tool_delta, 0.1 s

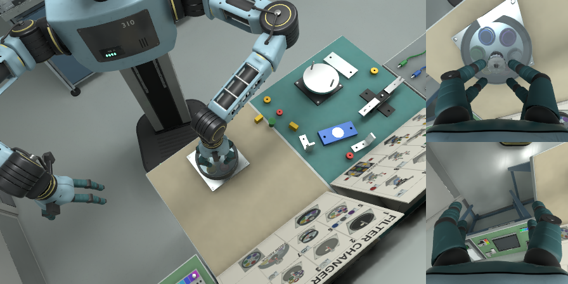R -423 761 190, 0 100 0, 96 0 28, 112, tips 19 -66 131, 19 66 131, -19 66 131, -19 -66 131. L -80 915 356, 0 100 0, 99 0 15, 35, tips 18 26 131, 19 -25 131, -19 -25 131, -19 25 131. Base. Camera 995, -9 91 40, 100 10 0

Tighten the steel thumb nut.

R500500500 L499502500500499485491t500494500i500504500m500505500r500496500 B500500500
